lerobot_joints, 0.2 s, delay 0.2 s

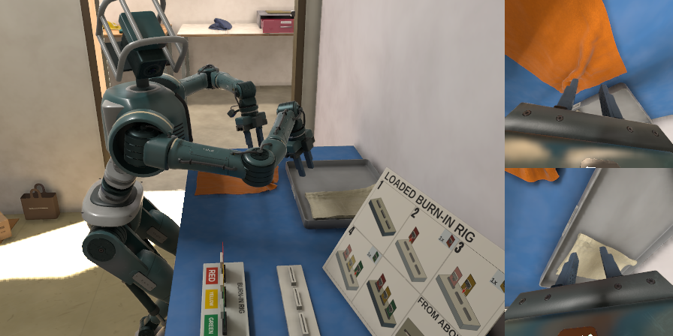R joints 81 16 -75 88 65 -95 -68, 534 -22 108, 31 2 -95, 66 71 23, 40. L joints 92 61 -87 129 -91 78 15, 385 179 108, 17 -20 -96, 80 60 1, 40. Torso joints 291. Base. Camera 256 -1368 742, 7 90 -42, 100 -7 0
{"right_j1.pos": 81.5, "right_j2.pos": 15.9, "right_j3.pos": -75.2, "right_j4.pos": 88.0, "right_j5.pos": 64.7, "right_j6.pos": -94.5, "right_j7.pos": -68.0, "right_grip.pos": 37, "left_j1.pos": 92.0, "left_j2.pos": 61.0, "left_j3.pos": -87.5, "left_j4.pos": 128.5, "left_j5.pos": -91.2, "left_j6.pos": 78.2, "left_j7.pos": 15.0, "left_grip.pos": 36, "t1.pos": 291.3, "forward.pos": 0.0, "left.pos": 0.0, "turn_left.pos": 0.0}

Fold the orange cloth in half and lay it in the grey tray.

{"right_j1.pos": 80.9, "right_j2.pos": 15.7, "right_j3.pos": -76.3, "right_j4.pos": 101.9, "right_j5.pos": 75.0, "right_j6.pos": -101.2, "right_j7.pos": -29.5, "right_grip.pos": 37, "left_j1.pos": 93.0, "left_j2.pos": 66.1, "left_j3.pos": -88.6, "left_j4.pos": 130.3, "left_j5.pos": -87.9, "left_j6.pos": 85.0, "left_j7.pos": -7.7, "left_grip.pos": 36, "t1.pos": 290.9, "forward.pos": 0.1, "left.pos": -0.2, "turn_left.pos": 0.0}
